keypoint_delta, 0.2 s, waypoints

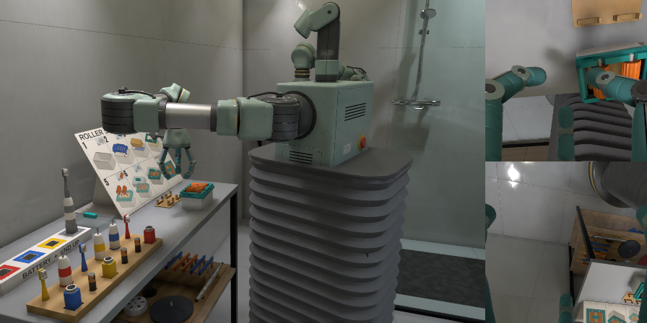R 235 202 1483, 0 100 0, -61 0 -79, 142, tips 0 -82 147, 71 41 147, -71 41 147. L -208 341 1129, -2 100 1, -12 -1 99, 48, tips 0 32 147, 28 -16 147, -27 -16 147. Base. Camera 475, 0 26 97, 100 0 0

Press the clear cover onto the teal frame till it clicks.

R500500500500500500500500500 L433491446477501495525500500t500500500i500501500m499499499 B500500500
